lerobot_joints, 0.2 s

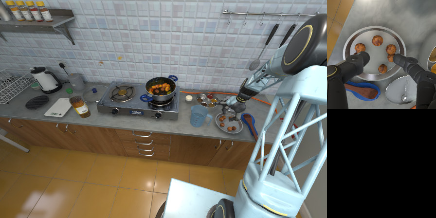R joints 5 32 -4 108 11 36 -56, 706 -65 134, 8 7 -99, 77 63 10, 44, tips 0 -35 176, 30 125 157, 0 32 178, -30 125 157. Torso joints 515. Base. Head 16 48. Camera 17 224 846, 65 18 -74, 27 -96 0
{"j1.pos": 4.8, "j2.pos": 32.0, "j3.pos": -3.6, "j4.pos": 108.2, "j5.pos": 10.6, "j6.pos": 36.4, "j7.pos": -55.5, "grip.pos": 29, "thumb_x.pos": 0.0, "thumb_y.pos": -34.5, "thumb_z.pos": 176.0, "index_x.pos": 30.3, "index_y.pos": 125.0, "index_z.pos": 156.6, "middle_x.pos": 0.0, "middle_y.pos": 32.4, "middle_z.pos": 178.4, "ring_x.pos": -30.3, "ring_y.pos": 124.5, "ring_z.pos": 157.1, "t1.pos": 515.3, "forward.pos": 0.0, "left.pos": 0.0, "turn_left.pos": 0.0, "pan.pos": 15.7, "tilt.pos": 47.7}

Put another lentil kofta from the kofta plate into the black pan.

{"j1.pos": 3.6, "j2.pos": 33.5, "j3.pos": -4.6, "j4.pos": 108.2, "j5.pos": 10.8, "j6.pos": 35.1, "j7.pos": -54.5, "grip.pos": 29, "thumb_x.pos": 0.0, "thumb_y.pos": -34.3, "thumb_z.pos": 176.0, "index_x.pos": 30.3, "index_y.pos": 125.6, "index_z.pos": 156.0, "middle_x.pos": 0.0, "middle_y.pos": 32.5, "middle_z.pos": 178.4, "ring_x.pos": -30.3, "ring_y.pos": 124.8, "ring_z.pos": 157.4, "t1.pos": 515.0, "forward.pos": 0.0, "left.pos": 0.0, "turn_left.pos": 0.0, "pan.pos": 15.7, "tilt.pos": 47.7}
